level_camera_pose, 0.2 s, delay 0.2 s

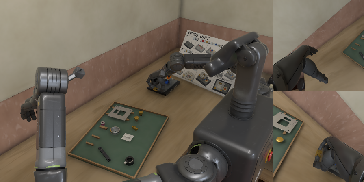R 95 761 1167, -1 100 1, -80 -1 60, 13, tips 17 27 107, 17 65 108, 7 45 63, -10 43 55, -22 42 51. L -284 520 617, 0 100 0, 78 0 -63, 96, tips 15 12 123, 21 -106 124, 4 -106 125, -13 -107 122, -28 -104 102. Base. Camera 845, -1 55 84, 100 1 0
R524690542499600501420499560013t500500500i500500500m500500500r500500500l500500500 L429630404500600500578500437096t500500500i500500500m500500500r500500500l500500500 B500500500

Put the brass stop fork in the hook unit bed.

R530690566500600500419500559000t500505498i501494498r500499500l500500501
